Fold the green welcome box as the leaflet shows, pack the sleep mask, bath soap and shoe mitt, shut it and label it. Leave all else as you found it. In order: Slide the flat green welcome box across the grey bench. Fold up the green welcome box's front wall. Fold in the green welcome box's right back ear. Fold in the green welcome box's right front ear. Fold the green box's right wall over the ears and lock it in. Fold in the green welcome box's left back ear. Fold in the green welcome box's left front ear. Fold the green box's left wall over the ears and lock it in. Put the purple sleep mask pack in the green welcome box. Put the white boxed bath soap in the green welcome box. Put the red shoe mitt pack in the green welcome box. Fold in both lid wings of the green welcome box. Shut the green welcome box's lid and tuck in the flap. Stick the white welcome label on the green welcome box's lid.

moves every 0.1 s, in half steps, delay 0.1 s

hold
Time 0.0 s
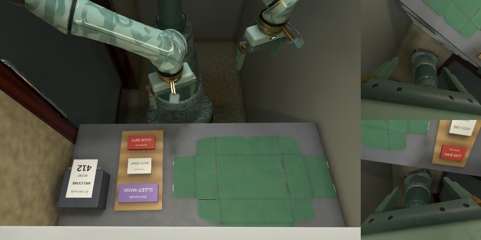C564 R494650342500600500406500465110e433556347 L557639369500600501407500464110e548598438

Le508500501
Le520500502
hold
hold
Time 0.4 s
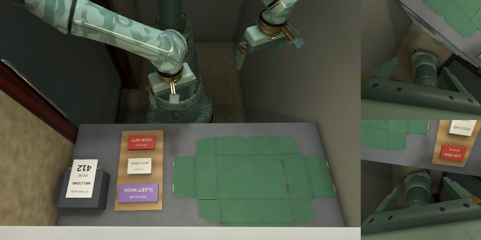C564 R494651341500600500406500465110e433556347 L557639369500600501407501464110e550598438

R500498502
hold
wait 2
B500501498
B498503487
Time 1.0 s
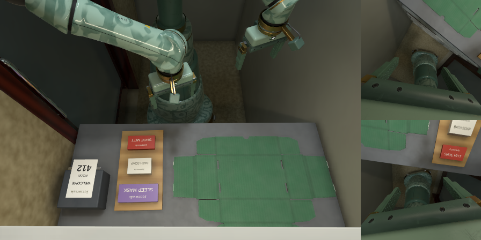C564 R494650342500600500406500465110e433556347 L557639369500600501407500464110e551598438

L500498502 B496507474
B496508469
B497506477
hold
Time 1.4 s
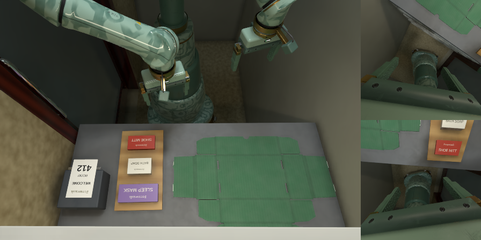C564 R488650344500600500404500472110e429556353 L554638366500600501404500471110e552598436

hold
hold
hold
hold
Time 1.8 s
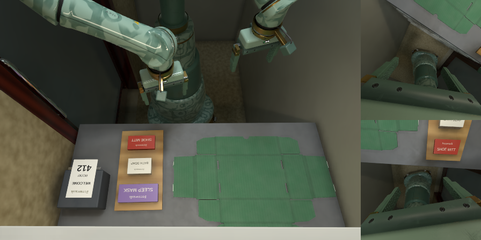C564 R487650344500600500404500472110e428556354 L553639366500600501404500472110e552598436

R500500504508510499463 L500502500500506504460
R500502502518522496500 L498504496501516510460
R500502502533538493500 L497508492500526520460
R504498504547552488500 L495508489497534528460
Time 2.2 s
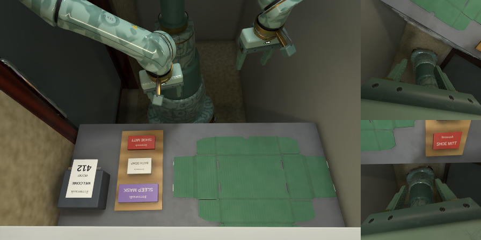C564 R488651345503599510401504484073e427557355 L553639365494600501402495480068e554598435

R517490508556560479500 L495504489491538529460
R531482507559564469500 L497500488487538529471
R542472502558564461500 L497496484483532527500
R549464492554566455500 L498492480478528524500
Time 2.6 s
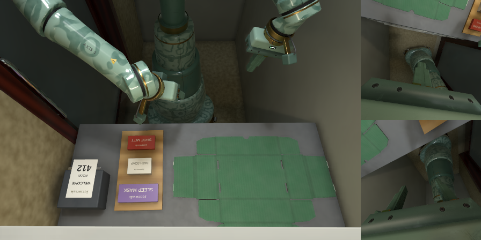C564 R493648346533584543408518535073e425564359 L552640363473596499404473508000e560597434

R550458479551566452500 L500490478474526520500
R547456468547566450500 L500488476472524516500
R544456458545570450500 L503490472469522509500
R537458447545572452500 L503492468467520505500
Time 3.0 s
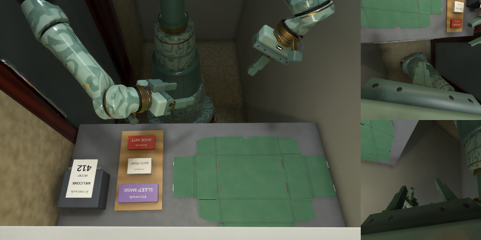C564 R503639340580546540447522582073e424574366 L552638357459590487413464533000e565596435

R528462440544572454500 L503492466466518501500
R522468438546572456500 L505494462464516495500
R516474437552570459500 L506496454465516489500
R514480439558568459500 L505500450463516483500
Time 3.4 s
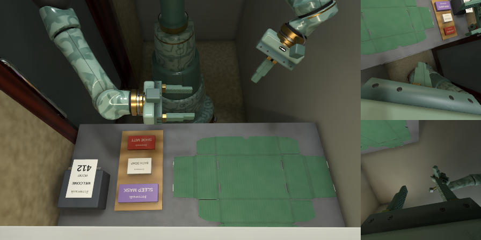C564 R508631326600507498502497600073e424584377 L553637349457585470418477553000e566596436

R513488443564562462500 L501502442464518477500
R513492449568554462500 L498502436465518471500
R514492455574550459500 L495504425463520464500
R514494459576544457500 L491506421466524459500
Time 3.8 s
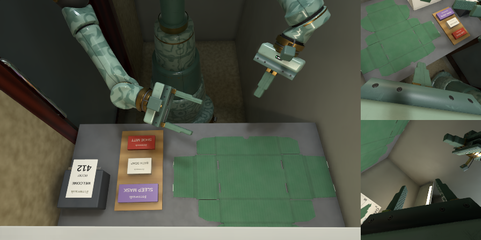C564 R510629313588492453535445576073e430592389 L554638335468582453426509566000e565596433

R513494463576538455500 L485502420468528453500
R515496467579534453500 L483502418469530449500
R515496471577528451500 L483500422473530447500
R512496475575524449500 L487498426477532448500
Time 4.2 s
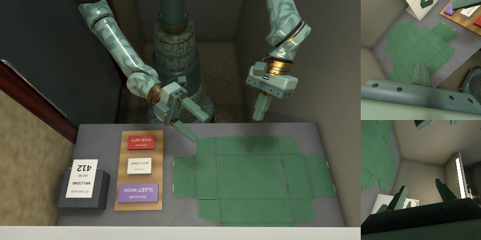C564 R513629305570501428521404519073e436596397 L551639317484578439452548574000e564591423

R512500479577522449500 L494496433479532448500
R512502483577522447500 L501496442481530450500
R511502487575520447500 L504496460487520463500
R511502489575518445500 L504496476492512477500
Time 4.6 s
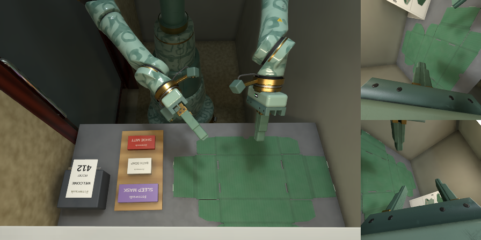C564 R515630301561520423480410461073e440597399 L550639303497572430492569572000e563584412

R509502491575516445500 L503498490497506488500
R509500493576514443500e500490476
R507496493576514443500e501488472 L500498500
R507492493576514443500e497486468
